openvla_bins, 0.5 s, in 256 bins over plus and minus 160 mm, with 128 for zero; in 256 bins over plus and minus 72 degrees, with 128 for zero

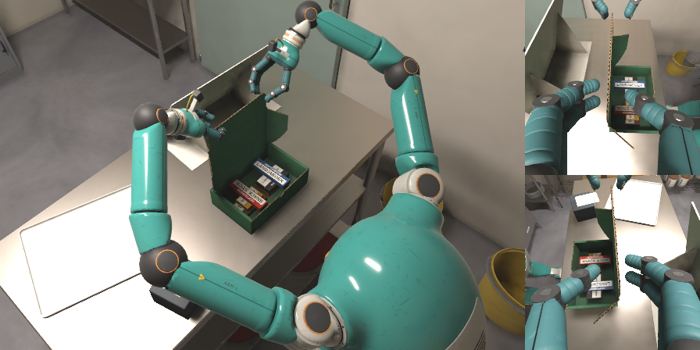R 0 -226 1242, -52 83 21, -73 -55 41, 30, tips 0 -24 145, 12 23 147, -12 23 146. L -121 -125 1159, 49 -4 87, 74 55 -39, 30, tips 0 24 145, 12 -23 147, -12 -23 147. Base. Camera 1158, 0 -61 -79

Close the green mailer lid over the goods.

106 163 137 128 128 128 61 128 128 128 128 128 128 128 128 128 149 127 164 128 128 128 61 128 128 128 128 128 128 128 128 128 128 128 128
